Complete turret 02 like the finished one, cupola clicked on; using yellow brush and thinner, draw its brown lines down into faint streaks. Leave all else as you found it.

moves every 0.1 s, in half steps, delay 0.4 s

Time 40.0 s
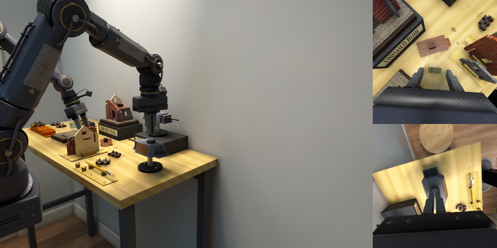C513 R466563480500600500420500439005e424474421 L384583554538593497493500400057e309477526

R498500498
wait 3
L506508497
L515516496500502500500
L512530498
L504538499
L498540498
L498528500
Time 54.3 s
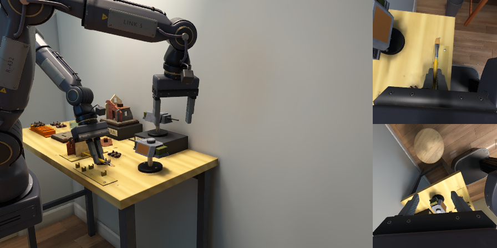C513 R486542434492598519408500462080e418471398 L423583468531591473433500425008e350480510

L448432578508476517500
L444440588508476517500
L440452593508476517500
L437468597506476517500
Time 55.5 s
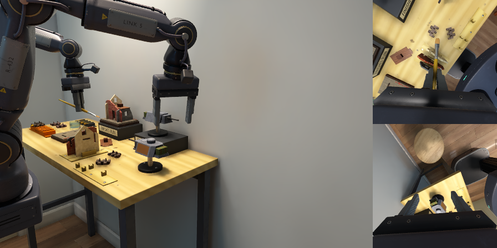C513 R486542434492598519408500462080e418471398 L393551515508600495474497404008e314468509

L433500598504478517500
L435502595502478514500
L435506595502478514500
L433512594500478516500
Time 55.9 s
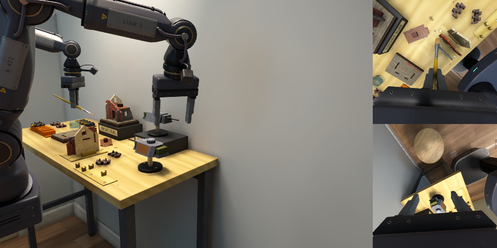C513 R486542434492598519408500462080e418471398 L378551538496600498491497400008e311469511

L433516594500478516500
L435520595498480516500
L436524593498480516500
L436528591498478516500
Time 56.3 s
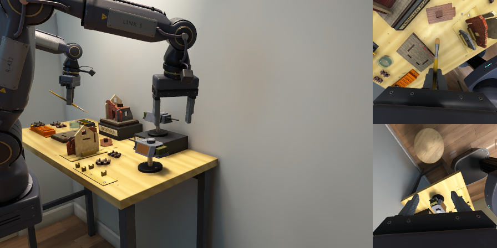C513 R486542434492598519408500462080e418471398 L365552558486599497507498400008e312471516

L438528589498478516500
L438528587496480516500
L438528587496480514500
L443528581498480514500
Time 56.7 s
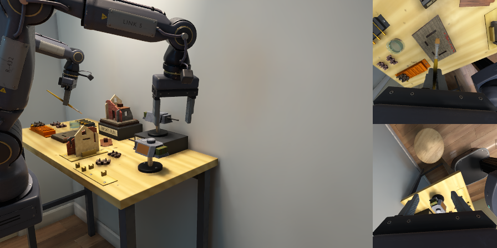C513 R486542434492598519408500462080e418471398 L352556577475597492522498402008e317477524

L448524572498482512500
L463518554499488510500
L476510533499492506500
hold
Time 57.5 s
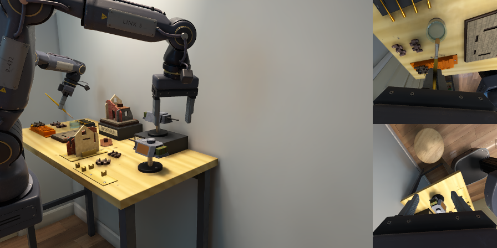C513 R486542434492598519408500462080e418471398 L331566607462590480546499411008e326501546

hold
L500498498
hold
L500498498
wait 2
L502508500
L506520501
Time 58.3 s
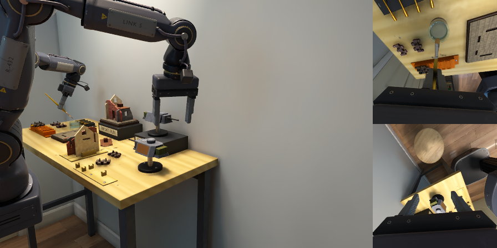C513 R486542434492598519408500462080e418471398 L331566608462590480546500411008e326502547

L512536504
L513542506
L511540506
L508528503
L504514501
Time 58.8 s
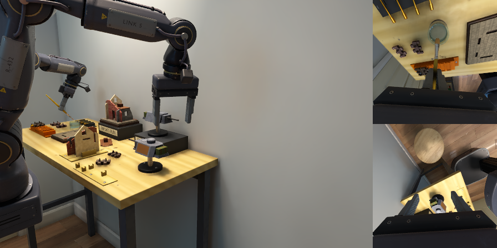C513 R486542434492598519408500462080e418471398 L332569608462590480546500411008e327503547

hold
hold
hold
L494486497
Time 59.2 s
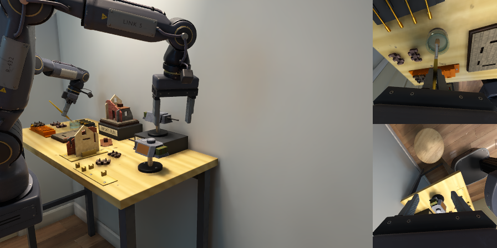C513 R486542434492598519408500462080e418471398 L334576609461590480546500411008e329507549

L489472494
L483446488
L483428478
L502426454502498496500
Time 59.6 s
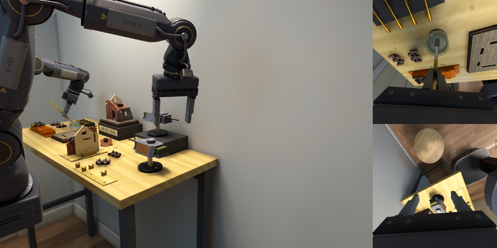C513 R486542434492598519408500462080e418471398 L334577609462590480546500411008e329508549

L527440431505496493500
L551460416505494491500
L564476411505494491500
L568486412506494489500
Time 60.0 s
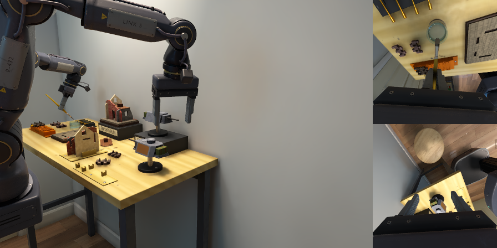C513 R486542434492598519408500462080e418471398 L331565606462590480546500411008e326501546

L572488408506494489500
L570488408506494489500
L570488410506494489500
L570488410506494487500
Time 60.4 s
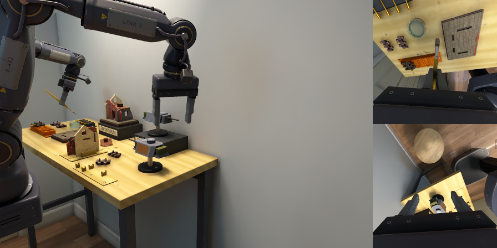C513 R486542434492598519408500462080e418471398 L342558590468593483549501413008e323486535

L568490412506494489500
L568492408506494489500
L568494408506494489500
L568494408507494489500
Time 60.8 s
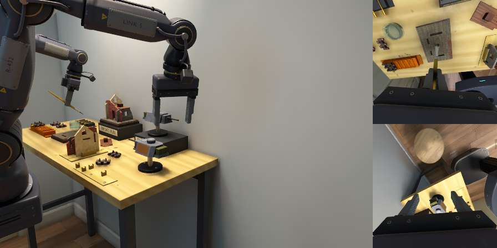C513 R486542434492598519408500462080e418471398 L357556571476596486553501415008e321478525

L564496409507494489500
L564498409507494489500
L566498408507494489500
L566498410507494489500
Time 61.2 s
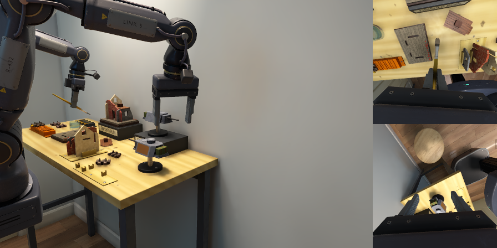C513 R486542434492598519408500462080e418471398 L372555553485598490557501418008e320473517

L566500408507494489500
L564498407507494489500
L564498409507494491500
L564498407507496491500
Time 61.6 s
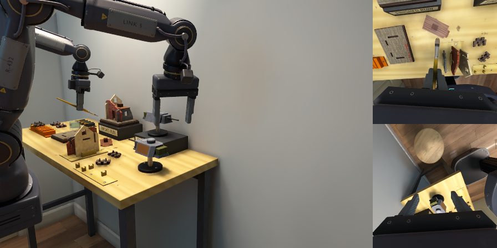C513 R486542434492598519408500462080e418471398 L386554535492600495560501420008e321470511

L564500411507496489500
L566498408507494489500
L564498409507494489500
L564498407507494489500
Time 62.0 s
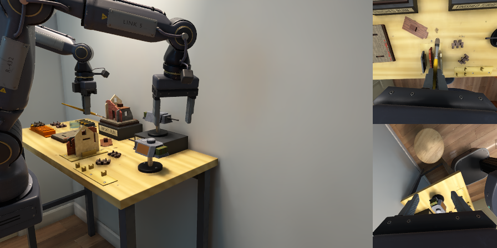C513 R486542434492598519408500462080e418471398 L400554516498600501564502423008e327469506

L562500411507494489500
L564506409507494489500
L564514411507494489500
L561528415507494489500
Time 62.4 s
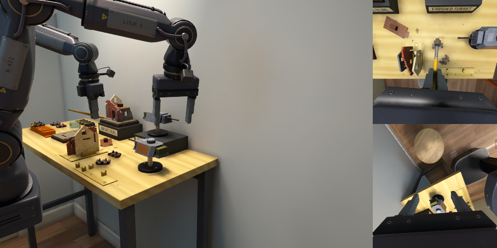C513 R486542434492598519408500462080e418471398 L414554497505600507567501426008e336469499

L557538417509494489500
L549548430509496489500
L542550443507496491500
L527542461505496493500
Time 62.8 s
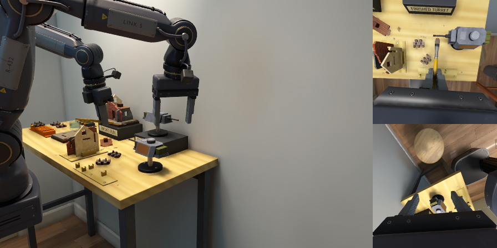C513 R486542434492598519408500462080e418471398 L428557479512598513570501429008e346472488

L515526476
L506512489
hold
hold
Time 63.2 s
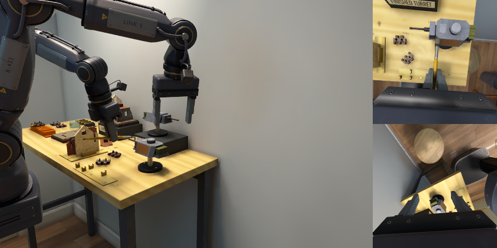C513 R486542434492598519408500462080e418471398 L438567465517597519573501431008e358478476

hold
hold
hold
L494498501
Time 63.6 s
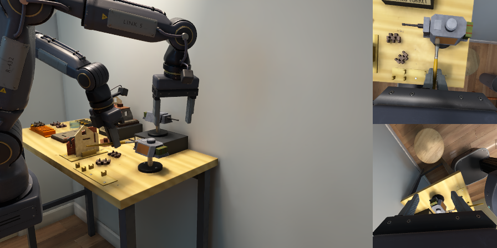C513 R486542434492598519408500462080e418471398 L440569463518596520573500432008e360480473

hold
L496498501
hold
hold
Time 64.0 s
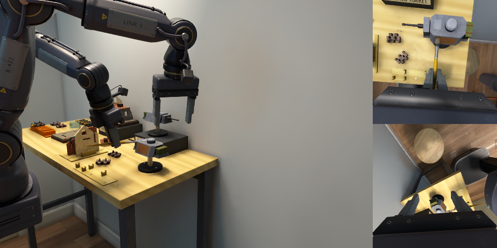C513 R486542434492598519408500462080e418471398 L440569463518596520573500432008e360480473

L499498504
L503500506500500498500
L505504509
L501510504
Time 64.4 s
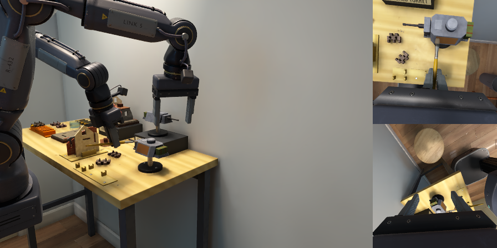C513 R486542434492598519408500462080e418471398 L439569463518596520573500432008e360480473

L494522497
L489536491
L485544488
L486542486
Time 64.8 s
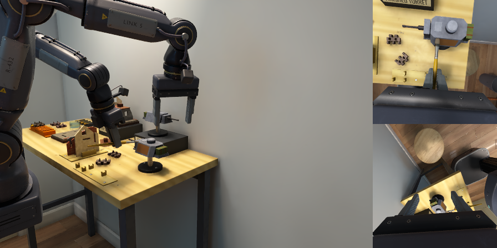C513 R486542434492598519408500462080e418471398 L440570465519596520573500432008e361480473

L486528486
L488506486
L497472492
L510446497
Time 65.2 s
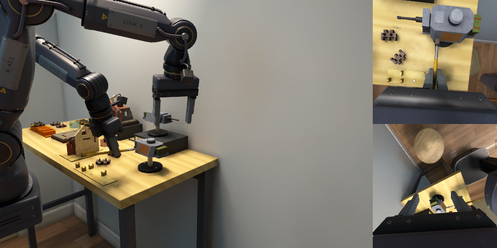C513 R486542434492598519408500462080e418471398 L439576463519596520573500432008e362481472

L521442507
L522456515
L516478516
L505500507
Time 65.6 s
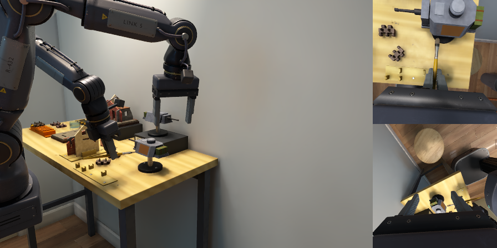C513 R486542434492598519408500462080e418471398 L437578461519596520573500432008e362481470

L496524498
L489538491
L485546488
L484542486
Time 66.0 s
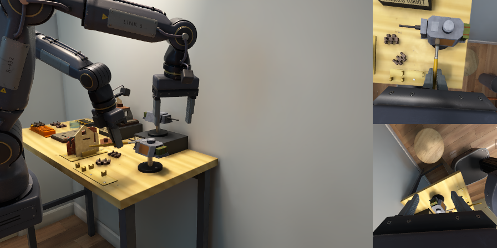C513 R486542434492598519408500462080e418471398 L442569463519596520573500432008e362481472

L486528486
L490506487
L499474492
L511448495
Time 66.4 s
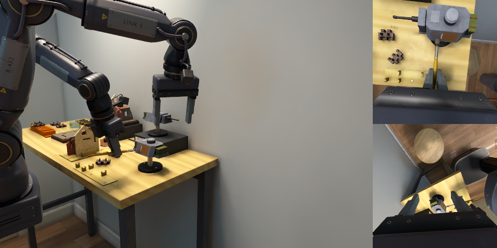C513 R486542434492598519408500462080e418471398 L440577461519596520573500432008e363483471

L521442507
L525454513
L516478514
L505502507
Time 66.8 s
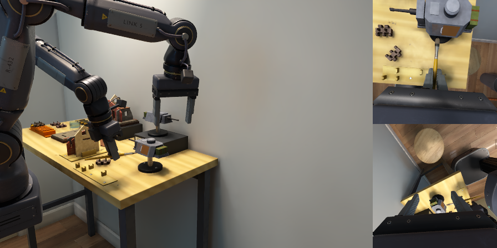C513 R486542434492598519408500462080e418471398 L440577459519596520573500432008e363483469

L494524497
L489538491
L485544488
L485544488
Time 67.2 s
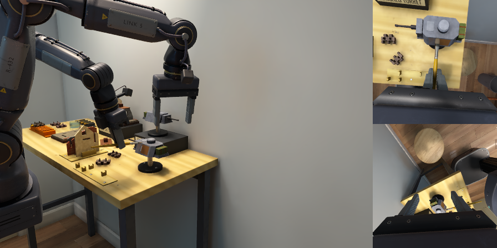C513 R486542434492598519408500462080e418471398 L444569461519596520573500432008e363482471

L486528486
L488506486
L499472490
L513448496
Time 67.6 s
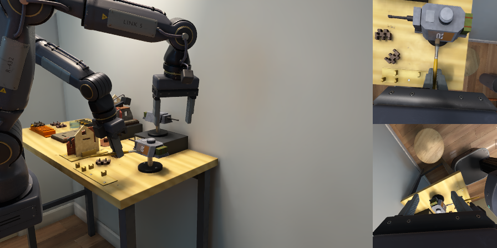C513 R486542434492598519408500462080e418471398 L442577459519596520573500432008e365484469

L524442505
L525454513
L517478512
L505502507
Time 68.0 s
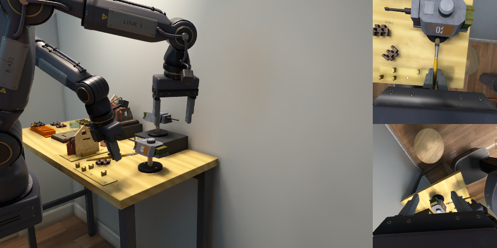C513 R486542434492598519408500462080e418471398 L442577457519596520573500432008e364484468

L494524497
L489538493
L485544488
L485544488
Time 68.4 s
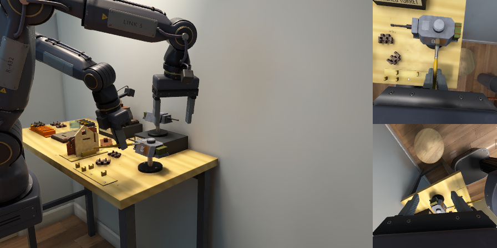C513 R486542434492598519408500462080e418471398 L446569459519596520573500432008e365484469

L486528486
L488506484
L500472488
L510448497
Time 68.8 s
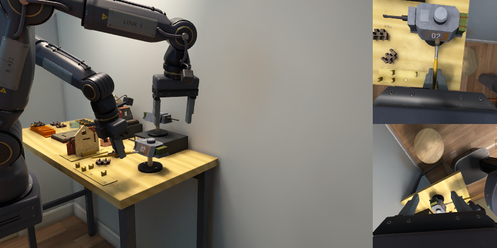C513 R486542434492598519408500462080e418471398 L445577457519596520573500432008e366485468

L521442507
L524454515
L516478514
L507500507
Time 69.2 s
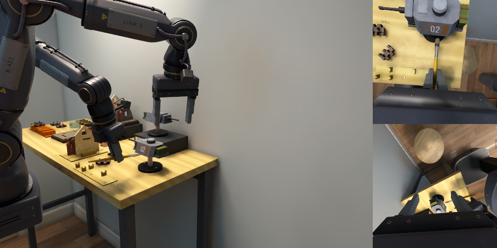C513 R486542434492598519408500462080e418471398 L444577455519596520573500432008e366486466

L494524497
L489538491
L485546488
L486542486
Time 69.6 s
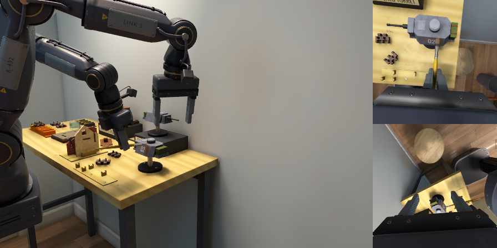C513 R486542434492598519408500462080e418471398 L448569457519596520573500432008e366486468

L486526486e507506495
L488504486e502502498
L499474492
L510448499
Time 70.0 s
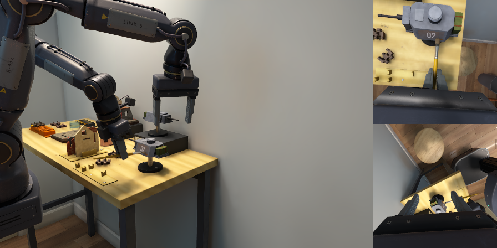C513 R486542434492598519408500462080e418471398 L447576456519596520573500432008e368487466

L519440509
L522454515
L517478512
L507502507
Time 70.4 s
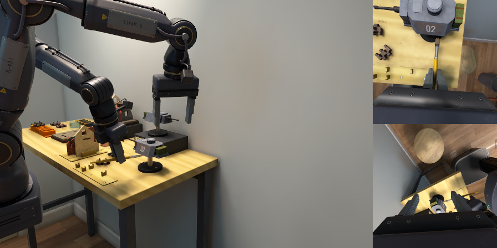C513 R486543434492598519408500462080e418471398 L445578453519596520573500432008e368487466

L494524497
L487538492
L486544486
L485544488
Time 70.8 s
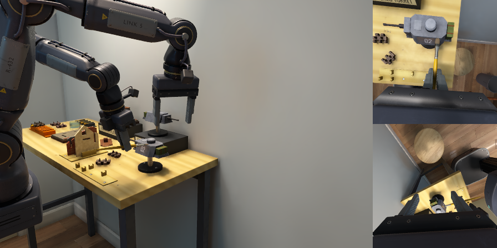C513 R486542434492598519408500462080e418471398 L450569455519596520573500432008e368487467

L484528486
L484508486
hold
L494498497
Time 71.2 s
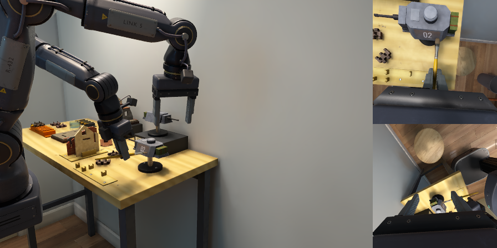C513 R486542434492598519408500462080e418471398 L448577454519596520573500432008e369489466

hold
hold
L489494491
L480490483500502500500
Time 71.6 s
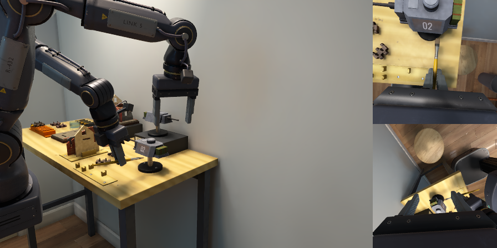C513 R486542434492598519408500462080e418471398 L446580452519596520573500432008e369489464

L472490484500514498500
L472496494500526498500
L475500505501534496500
L480506512501538496500
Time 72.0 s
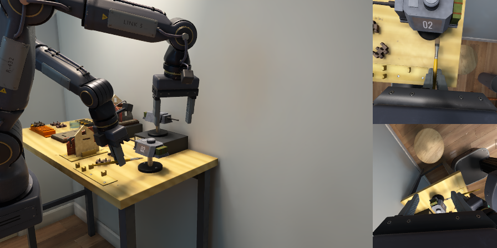C513 R486542434492598519408500462080e418471398 L446580451519596520573500432008e368488464

L484508516501540496500
L484508518501540496500
L484508518499540496500
L484508518499540496500
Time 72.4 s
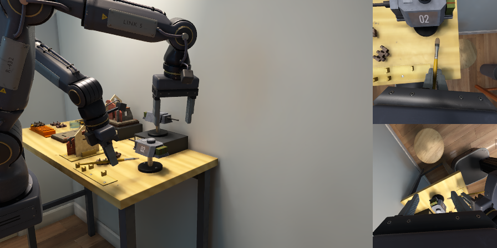C513 R486542434492598519408500462080e418471398 L440579450525596516559499419008e364484466

L484508518501540496500
L482508518501540494500
L482508518501540496500
L482508518499540496500
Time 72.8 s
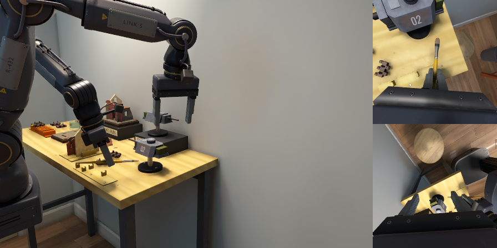C513 R486542434492598519408500462080e418471398 L438581453530595509537497407008e361480474

L484510518499540496500
L482510516501540496500
L482508516501540496500
L482508516501538496500
